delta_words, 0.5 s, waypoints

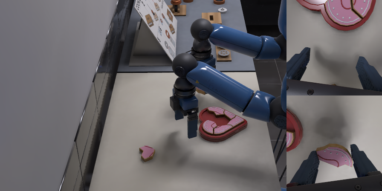R 154 953 1453, 0 100 0, -67 0 75, 65. L 82 954 1227, 1 100 0, 33 0 -94, 94. Base. Camera 1014, -3 56 83, 100 6 0

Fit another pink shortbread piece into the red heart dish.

R right 13 down 4 near 122 ccw 10 close 2 L left 108 down 10 near 63 ccw 46 B500500500
